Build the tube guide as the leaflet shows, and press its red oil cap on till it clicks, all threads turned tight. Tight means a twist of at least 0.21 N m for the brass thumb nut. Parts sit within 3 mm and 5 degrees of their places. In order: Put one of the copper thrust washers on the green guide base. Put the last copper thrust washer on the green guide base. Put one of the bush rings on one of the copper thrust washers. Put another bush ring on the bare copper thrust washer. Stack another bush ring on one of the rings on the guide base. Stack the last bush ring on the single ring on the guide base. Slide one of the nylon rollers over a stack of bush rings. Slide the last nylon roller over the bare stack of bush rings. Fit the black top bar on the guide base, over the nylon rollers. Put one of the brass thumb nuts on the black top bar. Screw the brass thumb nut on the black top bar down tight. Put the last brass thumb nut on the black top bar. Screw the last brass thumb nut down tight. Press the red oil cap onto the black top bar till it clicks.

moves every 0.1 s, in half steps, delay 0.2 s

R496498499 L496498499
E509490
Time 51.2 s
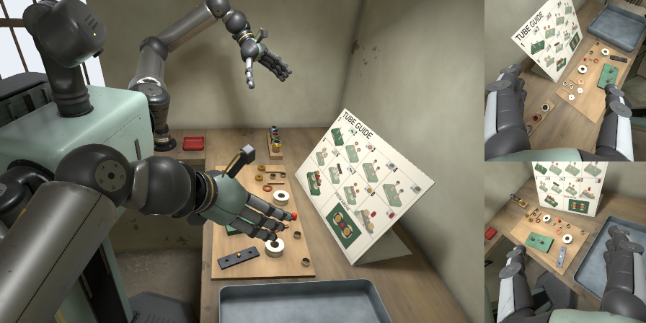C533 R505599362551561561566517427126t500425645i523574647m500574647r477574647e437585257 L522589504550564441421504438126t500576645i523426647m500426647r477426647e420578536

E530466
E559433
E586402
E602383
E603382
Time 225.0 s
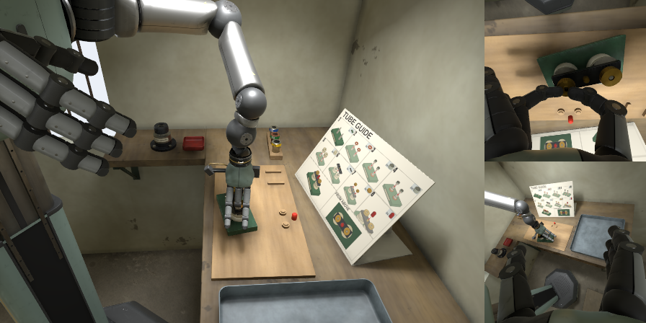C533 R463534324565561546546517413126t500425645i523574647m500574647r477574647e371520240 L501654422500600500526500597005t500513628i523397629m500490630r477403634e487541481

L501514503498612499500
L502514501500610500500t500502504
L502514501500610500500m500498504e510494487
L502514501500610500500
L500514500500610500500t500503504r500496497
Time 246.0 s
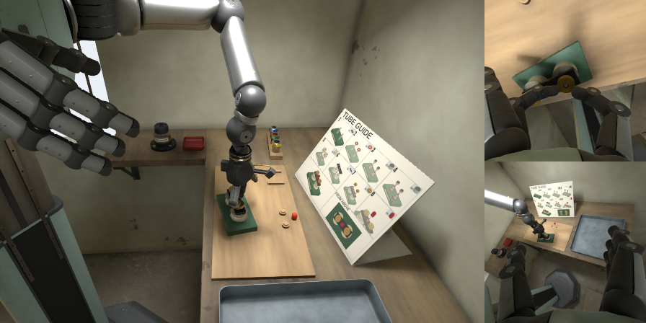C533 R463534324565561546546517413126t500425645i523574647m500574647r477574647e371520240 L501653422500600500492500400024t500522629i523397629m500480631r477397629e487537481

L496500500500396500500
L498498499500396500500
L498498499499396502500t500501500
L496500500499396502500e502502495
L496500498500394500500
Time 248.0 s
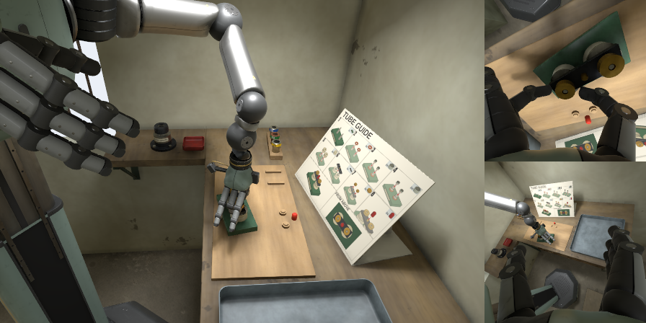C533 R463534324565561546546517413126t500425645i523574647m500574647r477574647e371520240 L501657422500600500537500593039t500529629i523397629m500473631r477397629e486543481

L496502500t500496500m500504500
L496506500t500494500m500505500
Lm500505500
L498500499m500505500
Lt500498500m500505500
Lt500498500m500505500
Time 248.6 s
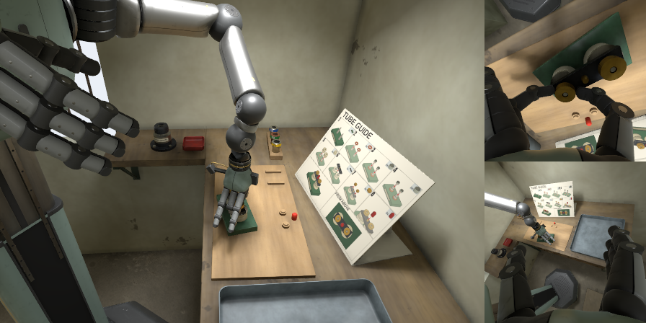C533 R463534324565561546546517413126t500425645i523574647m500574647r477574647e371520240 L500658422500600500537500593029t500524629i523397629m500478631r477397629e486543481

Lt500497500m500501500
Lt500498498m500507497r500502501
Lt500490494i500503503m500518489r500506505
Lt500484490i500506505m500528481r500506505
Lt500482489i500507506m500529479r500506505
Lt500481489i500506505m500530480r500506505
Li500506505r500506505
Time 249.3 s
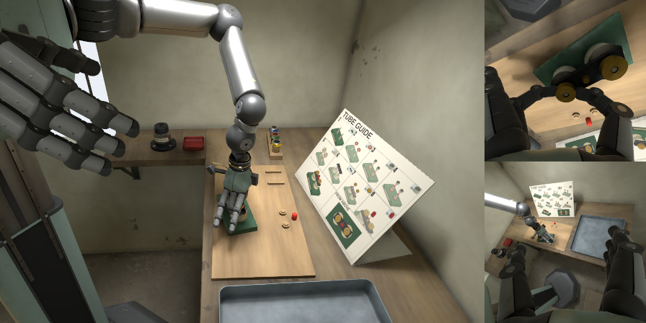C533 R463534324565561546546517413126t500425645i523574647m500574647r477574647e371520240 L500658422499600500537500593022t500522628i523402633m500482629r477403633e486543481

Li500507505r500507505
L497496501501502498500r500507504
L497496501501522498500r500507504
L497496501500544500500i500504502r500507504
L497496501498554499500i500504502r500507504
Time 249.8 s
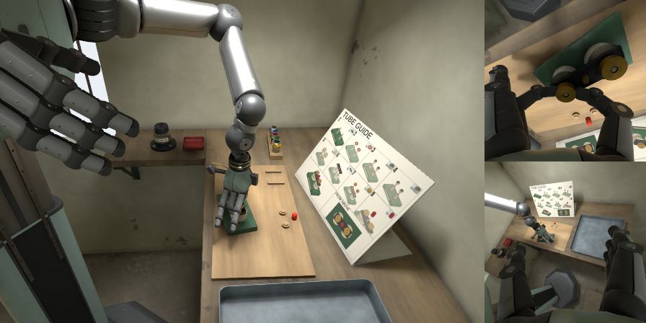C533 R463534324565561546546517413126t500425645i523574647m500574647r477574647e371520240 L500658422500600500543500590022t500522628i523410639m500482630r477412640e486543481

L498496499498552499500i500504502r500507504
L498496499500534500500i500505503
Li500505503r500504502
hold
hold
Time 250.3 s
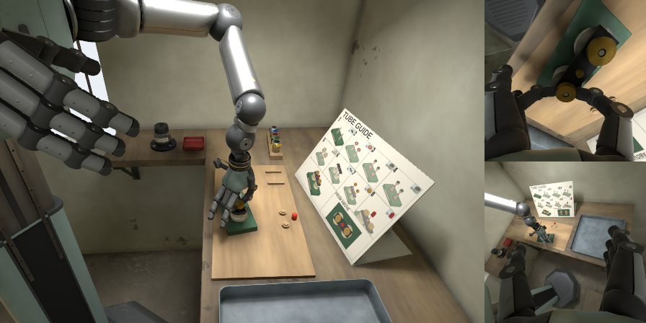C533 R463534324565561546546517413126t500425645i523574647m500574647r477574647e371520240 L500658422500600500571500570022t500522628i523417643m500482630r477420645e486543481

hold
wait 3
L498494499500514500500
L498494499500524500500
L498496499501518498500
hold
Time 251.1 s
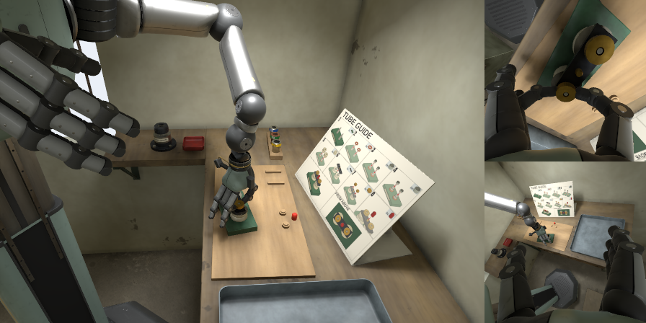C533 R463534324565561546546517413126t500425645i523574647m500574647r477574647e371520240 L500658422500600500576501565022t500522628i523419644m500482630r477422645e486543481

hold
L501496498500502500500
hold
Lt500485492m500524486
L499496497500498500500t500495498m500509497e505496494
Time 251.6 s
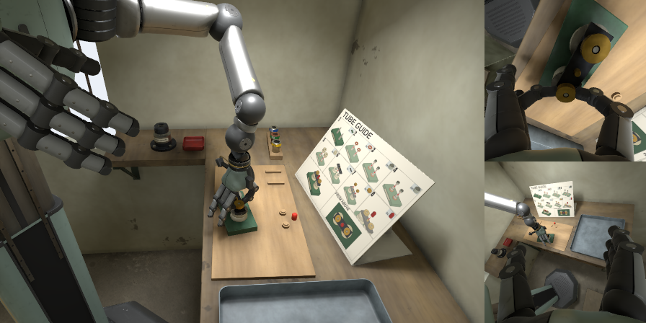C533 R463534324565561546546517413126t500425645i523574647m500574647r477574647e371520240 L500658422500600500578500562022t500522628i523419644m500482630r477422645e486543481

L499494497500496500500t500501500m500501500e505496494
L499496497500494500500m500500499e504498495
L499496497500494500500t500501499m500500499e503498497
L498498499500494500500m500500499
L497498501500494500500t500502499m500498499
L497498501500492500500t500506499i500493496m500493499r500492496
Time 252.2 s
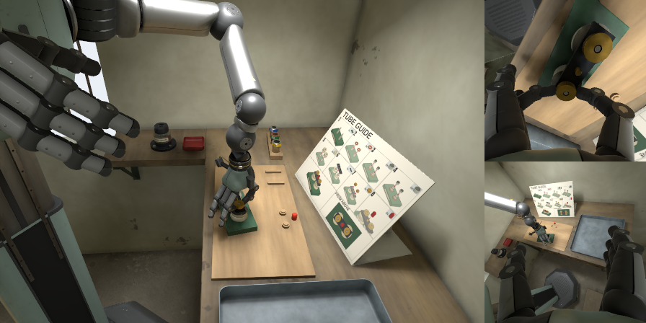C533 R463534324565561546546517413126t500425645i523574647m500574647r477574647e371520240 L501658422500600500575500566026t500524629i523419644m500480631r477422645e487542480

L499494502t500508500i500488493m500492499r500486492
L510474502501510498500t500505500i500484489m500494500r500482488
L525454503501526498500t500501501i500486490m500498501r500484489
L549442507500532500500r500488491
L572442511500534500500i500493494
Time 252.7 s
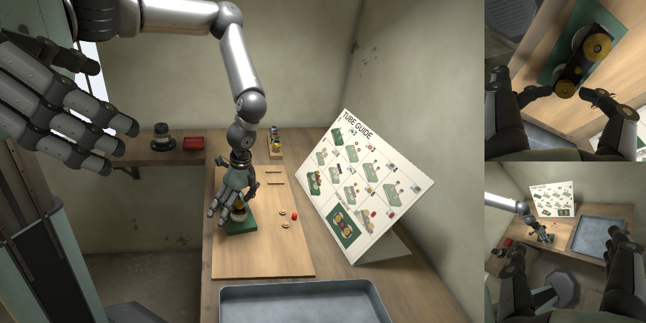C533 R463534324565561546546517413126t500425645i523574647m500574647r477574647e371520240 L502654422500600500576500565040t500530628i523406637m500473630r477408637e486540482

L575450510500528500500r500496497
L563462507502520501500t500499500i500497497
L538478504i500496496
L511490501
L497496501501500498500i500497498
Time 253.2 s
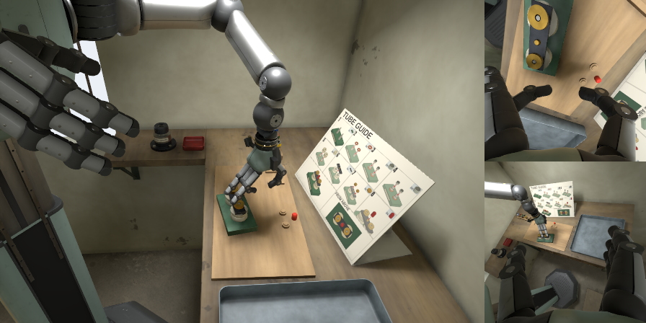C533 R463534324565561546546517413126t500425645i523574647m500574647r477574647e371520240 L520642424500600500590501544038t500529629i523401632m500473631r477397629e488536481

hold
Li500496497
Lt500505506m500494505
Lt500517514m500480514
Lt500532517m500464516
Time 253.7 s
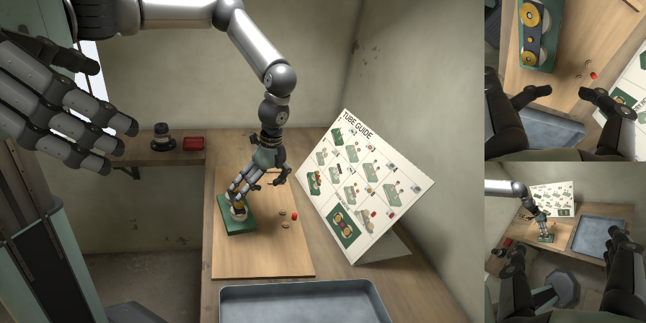C533 R463534324565561546546517413126t500425645i523574647m500574647r477574647e371520240 L520641424500600500590500544038t500529629i523397629m500473631r477397629e488536481

Lt500538512m500460510
hold
Lt500520499m500486499
Lt500510498
hold
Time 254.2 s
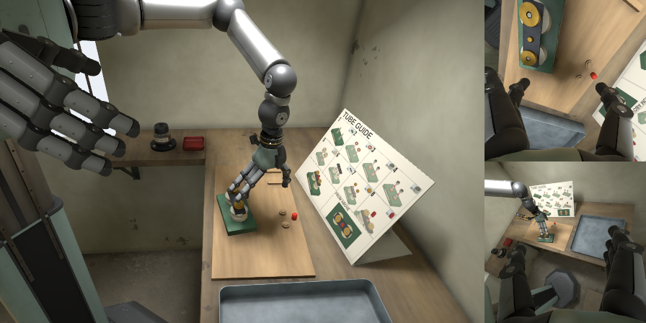C533 R463534324565561546546517413126t500425645i523574647m500574647r477574647e371520240 L520641424500600500590500544122t500568647i523398630m500428647r477397629e488536481

L500498500t500498499i500499499m500502500
L513500501500502500500t500493499m500506500
L525500503500504500500t500490500m500509500
L531506505500506500500t500489500m500511500
L532514506500510500500t500490500m500511500
